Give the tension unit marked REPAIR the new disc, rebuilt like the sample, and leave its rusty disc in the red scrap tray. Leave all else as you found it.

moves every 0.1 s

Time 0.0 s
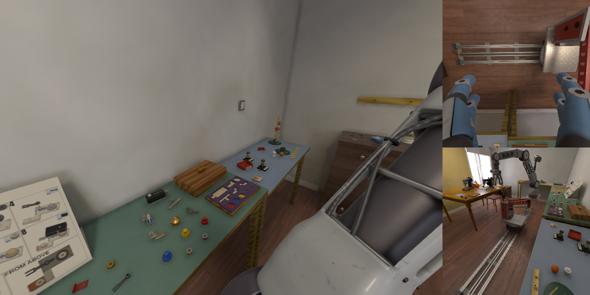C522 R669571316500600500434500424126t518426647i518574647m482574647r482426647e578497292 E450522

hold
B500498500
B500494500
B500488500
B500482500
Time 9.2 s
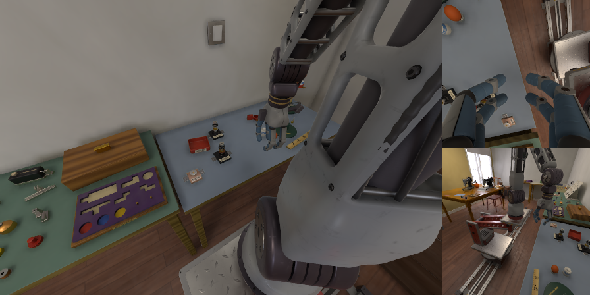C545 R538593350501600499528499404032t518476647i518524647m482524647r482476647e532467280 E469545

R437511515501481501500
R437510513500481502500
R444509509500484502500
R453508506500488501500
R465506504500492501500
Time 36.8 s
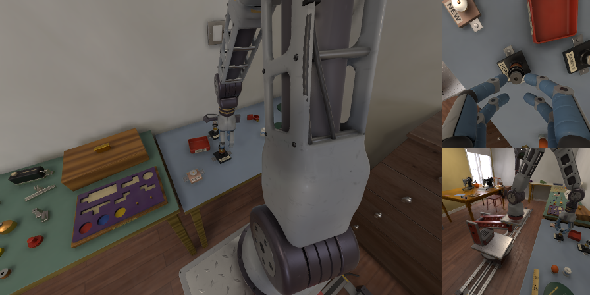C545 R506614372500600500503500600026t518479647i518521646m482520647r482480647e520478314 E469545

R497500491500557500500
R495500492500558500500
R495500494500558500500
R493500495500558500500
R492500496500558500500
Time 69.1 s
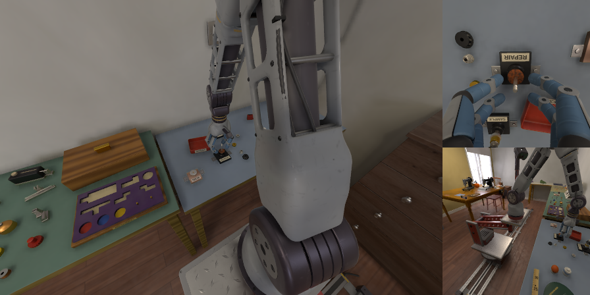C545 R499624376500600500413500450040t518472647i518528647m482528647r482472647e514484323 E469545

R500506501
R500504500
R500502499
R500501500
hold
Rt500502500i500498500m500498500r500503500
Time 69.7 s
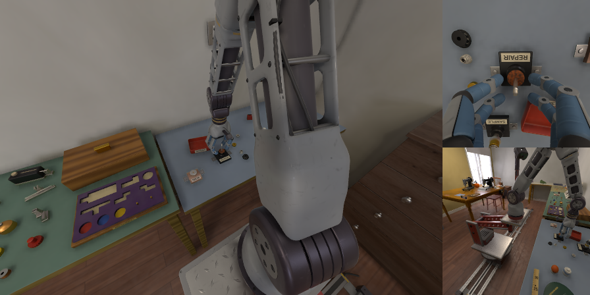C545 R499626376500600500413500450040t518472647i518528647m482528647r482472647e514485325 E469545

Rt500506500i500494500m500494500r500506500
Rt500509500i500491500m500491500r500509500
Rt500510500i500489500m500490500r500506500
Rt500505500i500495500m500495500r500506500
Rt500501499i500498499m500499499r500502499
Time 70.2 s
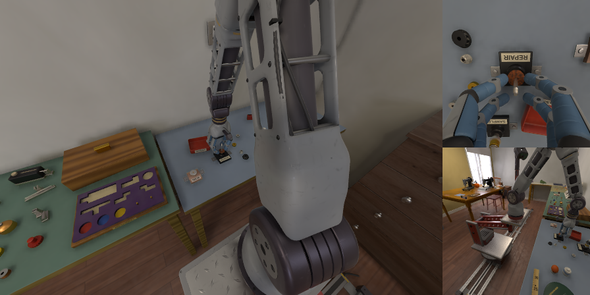C545 R499626376500600500413500450024t518480647i518520648m482518647r482481647e514485325 E469545

Rt500505498i500493497m500496498r500506498
Rt500507497i500490496m500493497r500508497
hold
hold
R500497500
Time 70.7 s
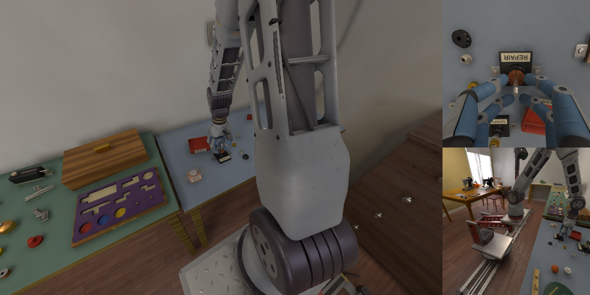C545 R499626376500600500413500450023t518481646i518520646m482512644r482489644e514485325 E469545

R500494500m500499500
R500490500
R500486500
R500481500
R500477500
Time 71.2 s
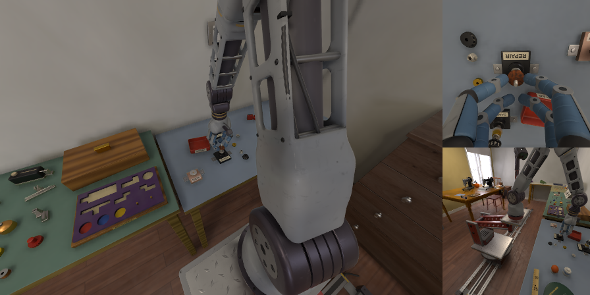C545 R499619376500600500413500450023t518481646i518519646m482511644r482490644e515482320 E469545

R500476500
R499476500
R496479502500502500500
R490484505500504500500
R478489510500505500500
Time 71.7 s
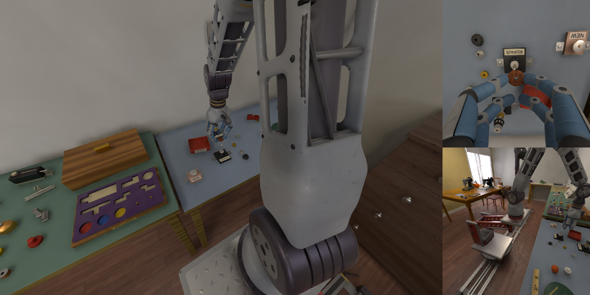C545 R497608377500600500412500453023t518481646i518519646m482511644r482490644e517478313 E469545

R467492515500506500500
R462497518500506500500
R462503518500506500500
R466514517500506501500
R472523514500506501500
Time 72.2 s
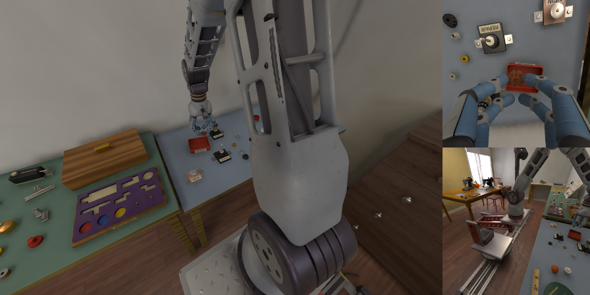C545 R478608386500600500407500463023t518481646i518519646m482511644r482490644e507484321 E469545

R482528509500506500500
R491526504500506500500
R496520502501505501500
R499514500500503501500
R500507499500501500500
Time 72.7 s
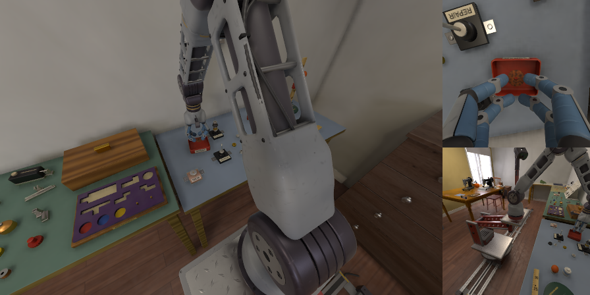C545 R472620389500600500404500472023t518481646i518519646m482511644r482490644e502491328 E469545

R500503500
R500500500
hold
R500500500
R500505500
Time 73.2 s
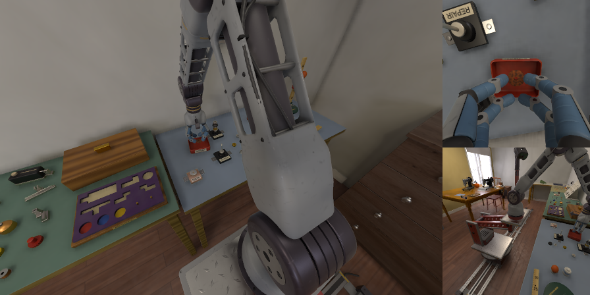C545 R472621389500600500404500472023t518481646i518519646m482511644r482490644e501491329 E469545

R500510500
R500515500
R500517500
R500516500
R501512500t500505498i500494498
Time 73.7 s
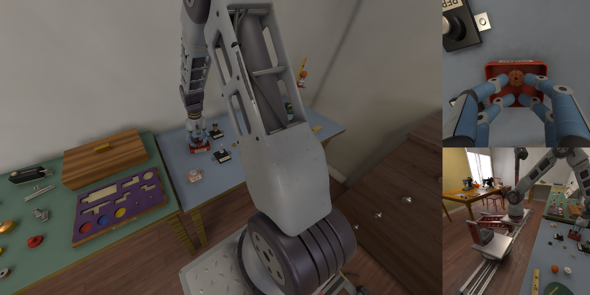C545 R472629389500600500404500472023t518481646i518519646m482511644r482490644e499494333 E469545

R501509499t500502500i500498500
R500506499t500499500i500501500
R500503500m500501500r500499500
R500501500t500499500i500501500m500502500r500498500
Rt500499500
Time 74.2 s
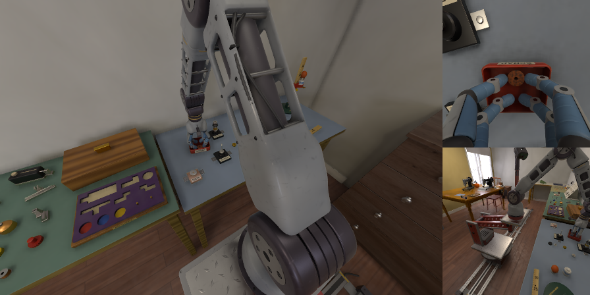C545 R472632389500600500404500472027t518479647i518521647m482512644r482489644e499496334 E469545

Rt500497499i500503499m500504500r500496500
hold
Rt500498500i500502500m500507501r500493501
Rt500500501i500500501m500507502r500492502
R500498500m500507502r500493502
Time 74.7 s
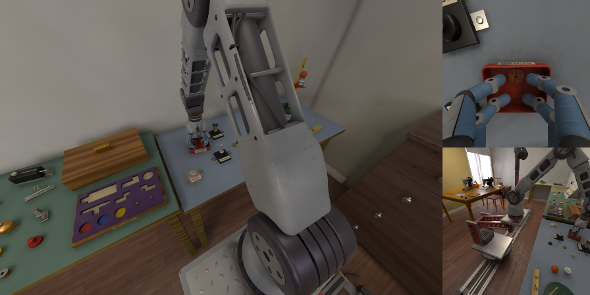C545 R472631389500600500404500472032t518476647i518524647m482519645r482481645e499496334 E469545

R500495500m500505502r500495502
R500491500
R500487500
R500484500r500499500
R500483500m500501500r500499500
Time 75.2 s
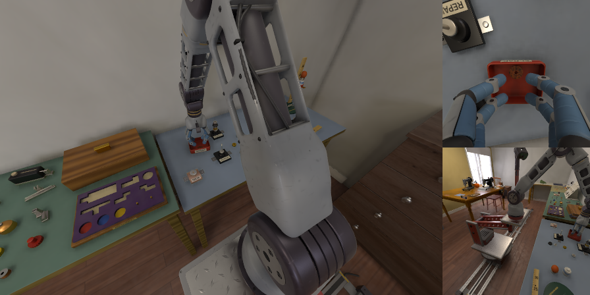C545 R472625389500600500404500472031t518477647i518523647m482523647r482477647e500493331 E469545

R500481499500499500500t500496500i500504500m500504500r500496500
R500480497500498500500i500505500m500505500r500495500
R499476487500496500500t500496500
R498473474500495500500
R497478464500495500500
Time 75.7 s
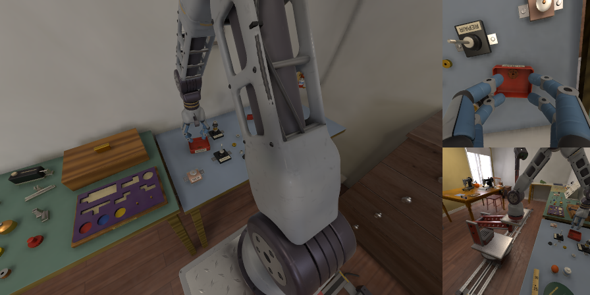C545 R472612381500600501406500466040t518472647i518528647m482528647r482472647e503485321 E469545

R496488458500495500500
R496496455499494500500
R497500454499494500500
R496508455500495500500
R496514457500495500500
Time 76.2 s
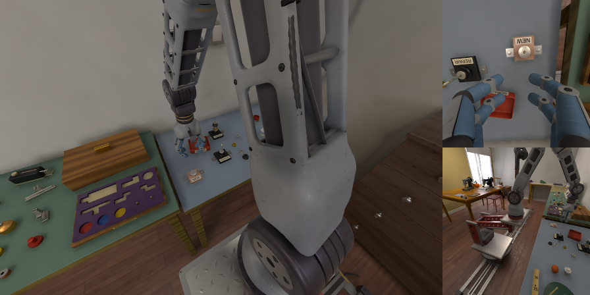C545 R469613356500600501410500457040t518472647i518528647m482528647r482472647e505477307 E469545

R497521468499495500500
R499524480499495500500
R500522490500496500500
R500516496500497501500
R500509499
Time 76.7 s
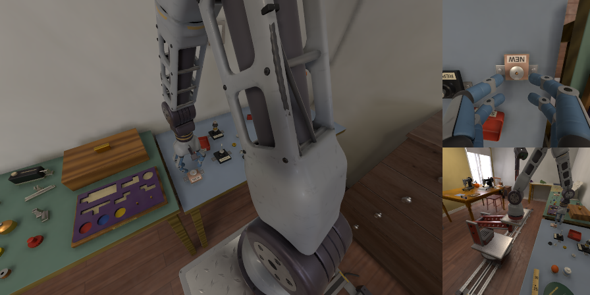C545 R469623348500600500413500450040t518472647i518528647m482528647r482472647e500479308 E469545

hold
hold
R499504501
R499509500
R499512500
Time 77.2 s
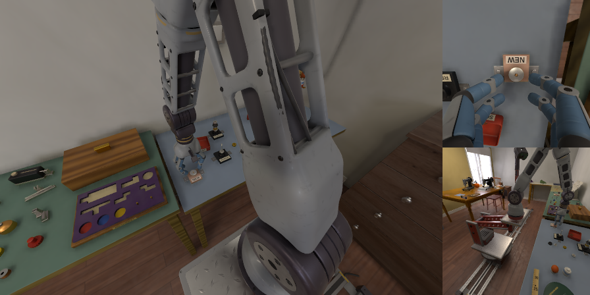C545 R469626348499600500413500450040t518472647i518528647m482528647r482472647e499481310 E469545

R500512500
R500510500
R500507499
hold
R500501500
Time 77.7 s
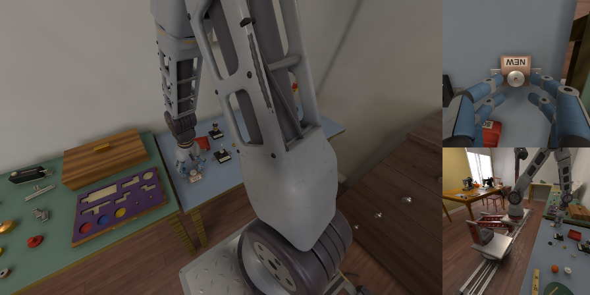C545 R468630348499600500413500450040t518472647i518528647m482528647r482472647e496483313 E469545

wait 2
Rt500504500i500496500m500497500r500504500
Rt500508500i500492500m500493500r500507500
Rt500511500i500489500m500490500r500510500
Rt500506500i500494500m500490500r500505500
Rt500501500i500499500m500495500r500505500
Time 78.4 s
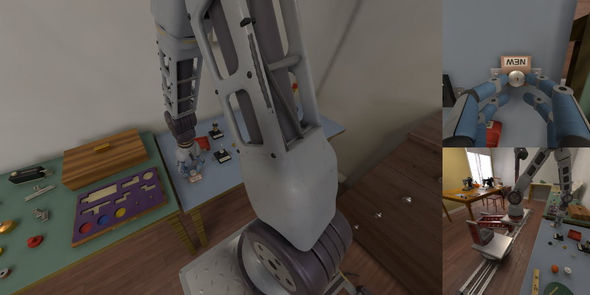C545 R468630348499600500413500450026t518480647i518522648m482518647r482480647e496483313 E469545

Rt500503498i500495498m500499499r500502499
Rt500507498i500490497m500495498r500507498
Rt500510497i500487496m500492497r500509497
R500498500
R500495500
